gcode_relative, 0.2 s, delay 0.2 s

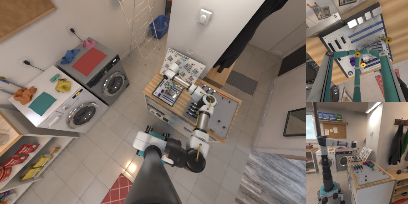R 613 62 86, 0 -2 -100, -92 -38 1, 14, tips 0 -13 199, 13 8 199, -10 6 199. Base. Camera 38 17 1063, 33 13 -93, 37 -93 0

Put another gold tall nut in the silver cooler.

G91 G1 X0.2 Y-1.0 Z-2.2 A0.7 B-0.1 C0.0 S0.3
